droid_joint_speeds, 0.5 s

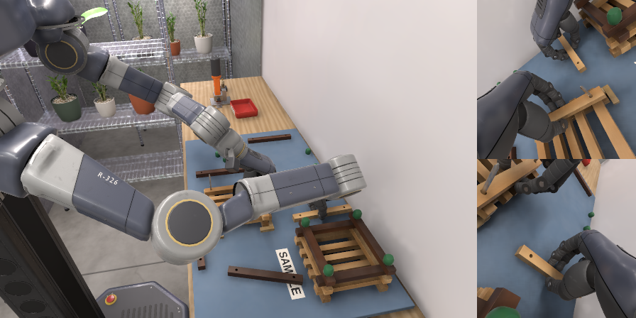R joints 16 66 -64 34 92 -67 -91, 653 -97 33, 21 0 -98, -2 100 0, 16, tips 15 31 125, 24 61 125, 6 63 125, -10 40 66, -22 39 60. L joints 8 53 -75 85 18 -86 71, 514 -33 58, -2 -1 -100, -100 -4 2, 18, tips 14 -30 125, 24 -62 126, 6 -63 125, -10 -43 56, -22 -42 51. Torso joints 654. Base. Camera 373 -596 586, 13 80 -58, 98 -18 -3

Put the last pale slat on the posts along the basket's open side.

[0.00, 0.00, 0.00, 0.00, 0.00, 0.00, 0.00, 1.00, 0.002, 0.018, -0.006, -0.002, -0.006, -0.002, 0.000, -0.007, -0.003, 0.000, 0.000, -0.004, 0.001, 0.001, -0.003, 0.03, 0.06, 0.05, 0.08, 0.08, -0.04, -0.12, 0.71, 0.000, 0.003, 0.000, 0.000, -0.009, 0.000, 0.000, -0.006, 0.000, 0.000, 0.006, 0.016, 0.002, 0.005, 0.013, 0.000, 0.000, 0.000, 0.000]
